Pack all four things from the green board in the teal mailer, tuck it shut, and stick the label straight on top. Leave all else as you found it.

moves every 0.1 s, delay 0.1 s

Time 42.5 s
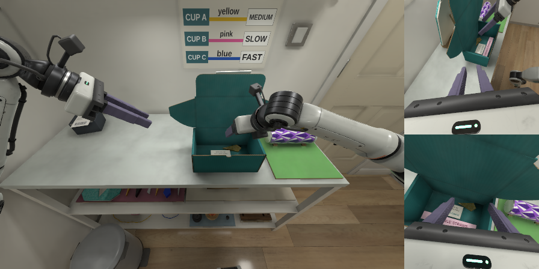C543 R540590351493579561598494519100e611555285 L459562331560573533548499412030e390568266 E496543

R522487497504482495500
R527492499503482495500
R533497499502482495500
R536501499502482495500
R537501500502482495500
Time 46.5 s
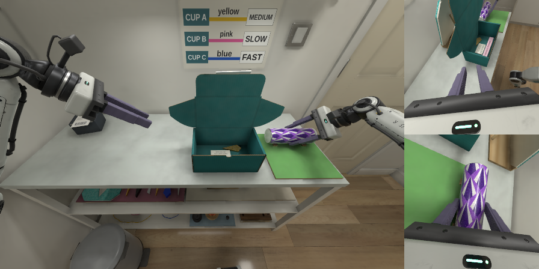C543 R606614369454581536498459591074e624553271 L459562331560573533548500412030e390568266 E496543

R501471491
R502459482498500501500
R502456473497500501500
R502456469497500501500
R500458468496500501500
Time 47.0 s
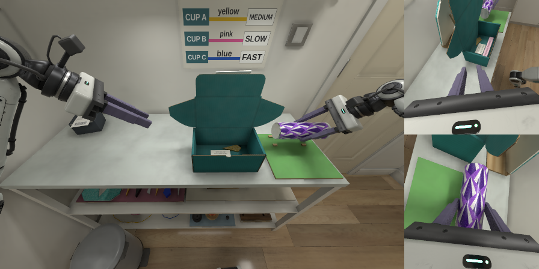C543 R607596359455583532499463593074e629547264 L458562331560573533548500412030e390568266 E496543

R493464472496499501500
R484471478496499500500
R471481487497500500500
R459491493497500501500
R451496497
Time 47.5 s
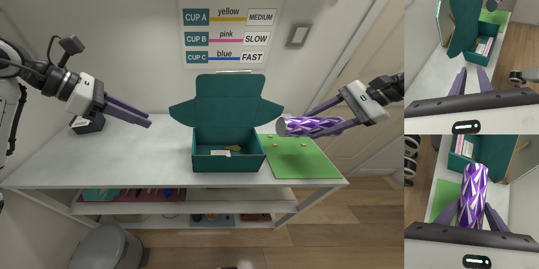C543 R597582348455585527499469595074e634541257 L458562331560573533548500412030e390568266 E496543

R448498499498499501500
R448499499497499500500
R448500500497500500500e490502520
R447500500498500501500e489502520
R448499500498500501500e487502522
